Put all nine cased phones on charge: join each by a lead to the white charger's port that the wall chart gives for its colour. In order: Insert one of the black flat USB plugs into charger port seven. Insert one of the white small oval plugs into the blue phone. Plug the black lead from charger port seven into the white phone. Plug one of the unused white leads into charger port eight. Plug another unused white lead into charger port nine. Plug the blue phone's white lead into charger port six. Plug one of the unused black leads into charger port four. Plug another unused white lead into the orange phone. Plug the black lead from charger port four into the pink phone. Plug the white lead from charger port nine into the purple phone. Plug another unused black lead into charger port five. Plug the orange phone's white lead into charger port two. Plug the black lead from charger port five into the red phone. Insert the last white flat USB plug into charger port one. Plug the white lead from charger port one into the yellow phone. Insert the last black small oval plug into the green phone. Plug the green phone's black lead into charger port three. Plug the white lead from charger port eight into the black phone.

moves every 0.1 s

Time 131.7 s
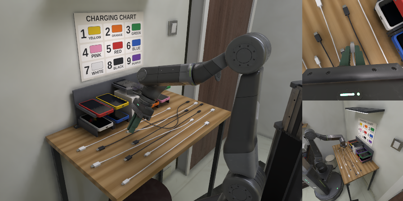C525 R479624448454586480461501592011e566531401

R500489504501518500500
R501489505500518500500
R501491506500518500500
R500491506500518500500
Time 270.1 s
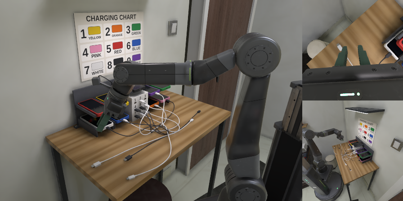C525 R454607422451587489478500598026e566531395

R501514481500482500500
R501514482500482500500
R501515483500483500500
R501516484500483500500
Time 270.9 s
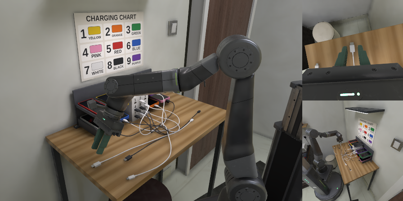C525 R453622408462587468435500576026e556533397

R498512493
R500504498500499500500
R501500500
hold
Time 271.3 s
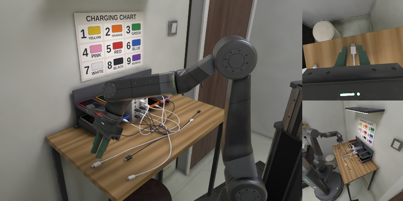C525 R453624407463587467433500575026e554533397

R501501500
R502514501500501500500
R502526501
R501524501500501500500
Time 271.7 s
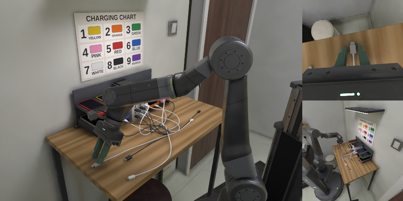C525 R453630408463587467434500575026e552534398

R501514500
hold
R501501499
R501500500500500500474
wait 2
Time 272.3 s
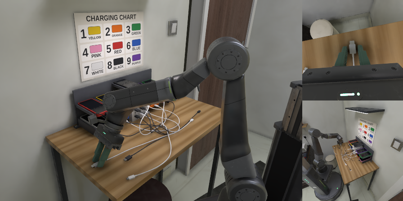C525 R453634408462587467434500575026e550534398

hold
hold
hold
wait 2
R503486501500506500500
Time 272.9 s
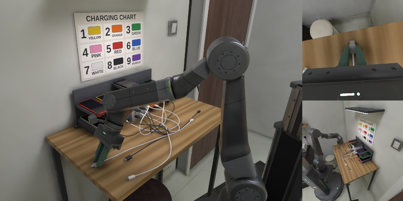C525 R453634408462587467434500576015e550534398

R504474503500512500500
R506471506501516500500
R506477510500518500500
R506480513500518500500
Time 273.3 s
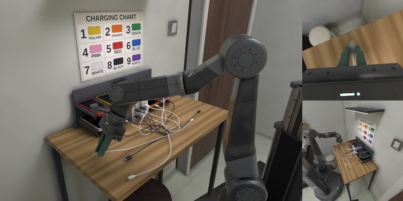C525 R455624411456587476453500588015e560532395

R507481514500518500500
R508482515500518500500
R508484517501518500500
R508486519501518500500
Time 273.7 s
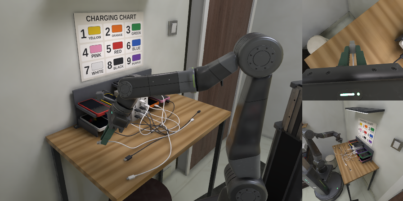C525 R458616418451587489479500598015e568531394

R509487519500519500500
R511487518500519500500
R512488518501518500500
R514490518501518500500
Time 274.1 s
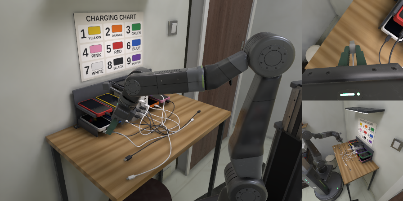C525 R463610426450587503507500600015e574530393

R516491517500518500500
R517492516500519500500
R519493515500519500500
R519494514501518500500
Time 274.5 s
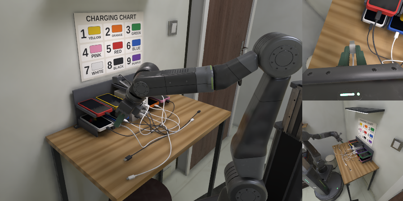C525 R470607434453587517534500594015e580530392

R520495514501518500500
R521496513500518500500
R523496513500518500500
R527497514500516500500
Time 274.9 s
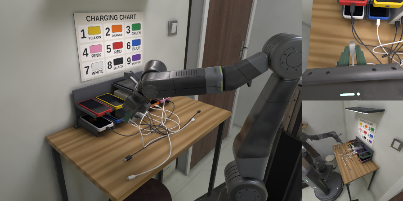C525 R479605440459587529558500581015e586530391

R532497515500512500500
R541498517500507499500
R547499520
R547499523
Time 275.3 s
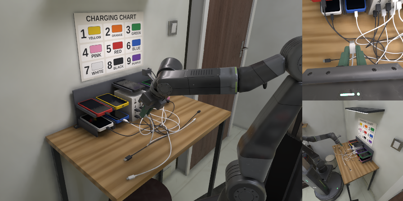C525 R494604446463587534567500574015e597532387

R543499527
R528498535
R509498542
R486498543
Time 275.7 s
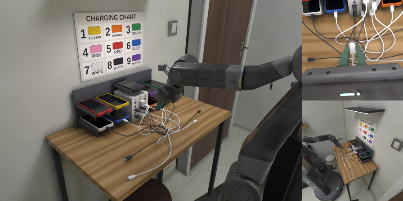C525 R509604460463587533567500574015e596532382

R469500540
R462507536501500500500
R464513533
R470515527
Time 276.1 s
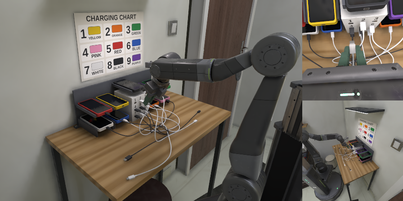C525 R494606479464587534568500574015e577530394

R477515520
R487509510
hold
hold
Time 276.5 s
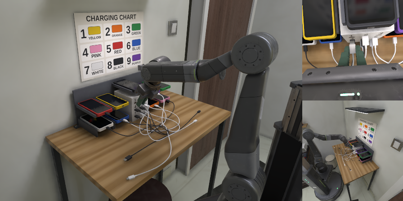C525 R488611484464587534568500574015e569531400

hold
hold
hold
hold
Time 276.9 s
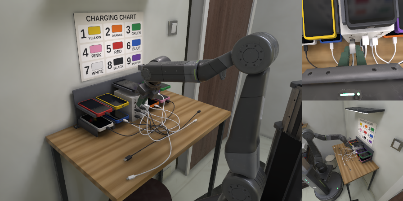C525 R488611484463587534568500574015e569531400

hold
R497500502
R494500505
R494500506
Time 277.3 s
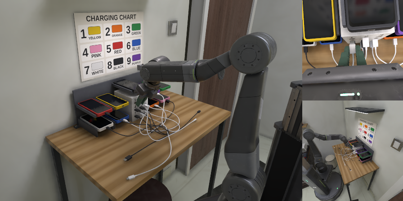C525 R487611485464587534568500574015e568531401

R495499504
R494500505
R492500506
R491500508
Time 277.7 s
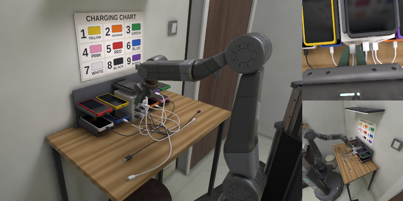C525 R485611487464587533568500574015e565532403

R491500508
R492500507
R493500506
R497500502
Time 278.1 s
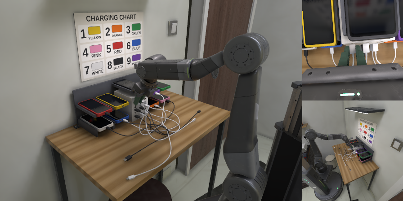C525 R485611487465588532567500574015e564532404

R500500499
R501500498
hold
hold
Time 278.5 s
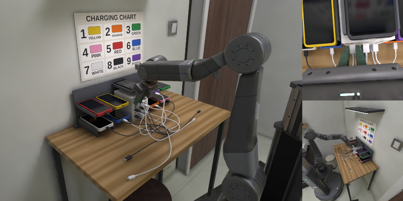C525 R485611487463587534567500574015e566532402

R501499499
hold
R501499498
hold
hold
R502499498500500500510
R502499498500500500508
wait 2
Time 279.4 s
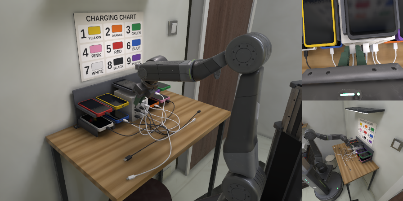C525 R485611487463586534568500574023e566532402

hold
hold
R505493497500502500500
R515480493500507500500
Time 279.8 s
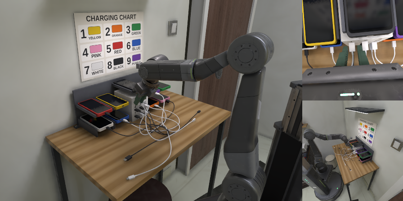C525 R487609486464587535570500572023e567531401

R524475492500512500500
R527480496500516500500
R528488500500518500500
R529493502500519500500
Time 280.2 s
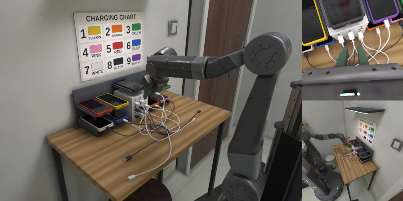C525 R497601485472587542583500556023e575530395

R530496504500519500500
R530499505500518499500
R530501505500518499500
R530503505500519500500
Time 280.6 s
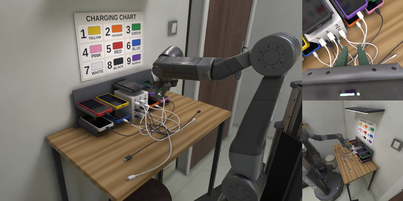C525 R512601488487587548596500527023e579530393

R530504504501519500500
R530505503501519500500
R530507501500519500500
R529508501500518499500
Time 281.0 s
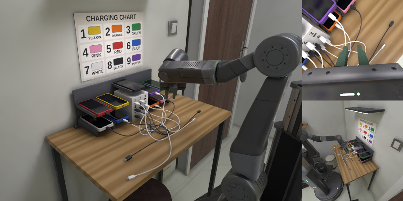C525 R523603489499586550600500502023e581530391

R529509501500518499500
R529510500500519500500
R528511499500519500500
R528512499500519500500
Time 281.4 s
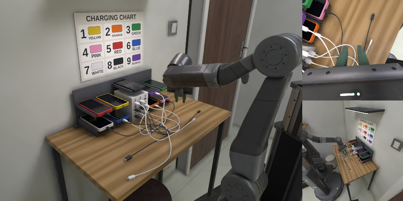C525 R536608489513587548597500474023e581530391

R527513499500518500500
R527514499500518499500
R525516500500519499500
R524517501500519500500
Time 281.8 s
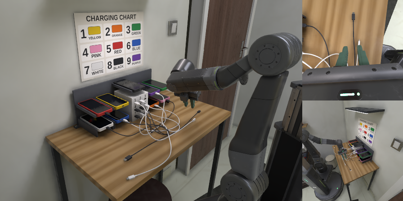C525 R549615490528587542584500445023e578530393

R521519502500516500500
R518522503500511500500
R512518503500507500500
R505508501
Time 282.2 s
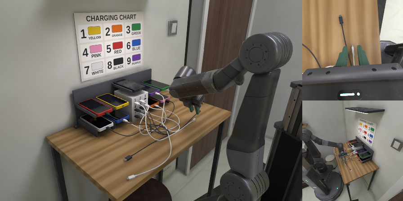C525 R555623491533587537574500433023e575530398

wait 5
R499500499
hold
hold
R500499500
hold
R500502499500500500497
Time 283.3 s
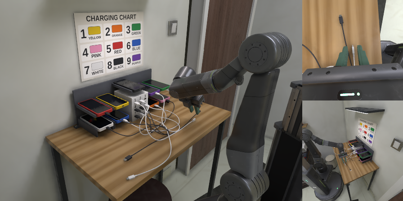C525 R555623491533587537574500433023e574530398

R502515499500499500500
R504526500501497500500
R503523500
R501513499500499500500
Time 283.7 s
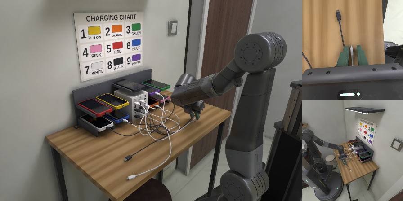C525 R556631492532586538576500435020e572531401

R501505498
R501500497
R502497496
R503496496
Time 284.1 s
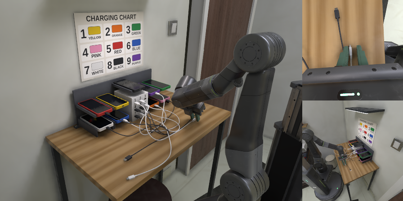C525 R557632491532587538576500435020e573531401

R504496496
R504498496
R503501496
R502503496
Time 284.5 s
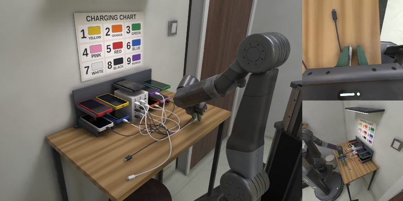C525 R558632489532587538576500435020e574531399

R501502497
hold
R499498499
R498496499
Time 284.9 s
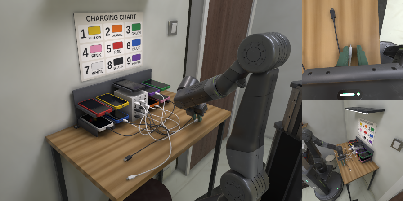C525 R559632489532587538576500435020e574531399

R495498500
R494501501
R496505501
R499508500
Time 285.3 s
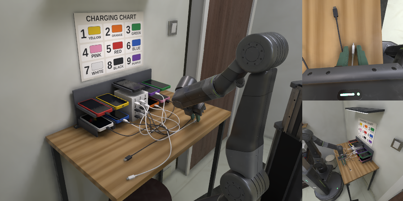C525 R557633489532587538576500435020e573531400

R501506499
hold
hold
R500500499500500500480
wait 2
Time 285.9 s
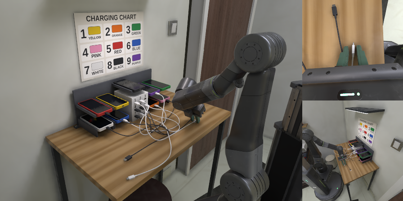C525 R557634489532587538576500435020e572531401

hold
hold
hold
hold
hold
